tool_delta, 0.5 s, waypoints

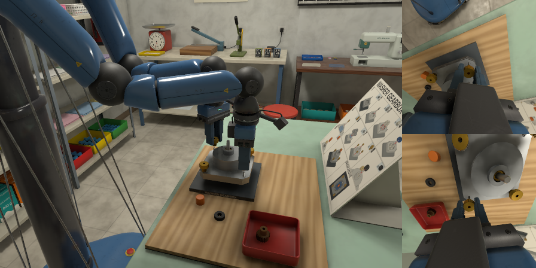R 108 413 654, 0 100 0, 23 0 97, 26. L 30 413 799, 0 100 0, 76 0 65, 25. Base. Camera 1367, -1 44 90, 100 3 0

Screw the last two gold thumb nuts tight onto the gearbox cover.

R500500503500500500474 L500500504500500500475 B500500500
